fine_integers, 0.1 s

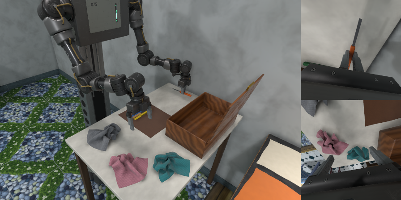R 590 -159 194, 21 0 -98, 0 100 0, 110. L 455 413 56, 1 5 -100, -12 99 5, 12. Base. Camera 1098 -664 822, -55 61 -57, 72 69 4
58951,-15932,19400,-29,29295,-56,11000,45504,41336,5634,-1809,31265,790,1199,0,0,0

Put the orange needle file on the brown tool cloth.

58940,-15945,19403,-27,29293,-36,11000,45010,38892,6116,-309,31209,749,0,-3,0,5
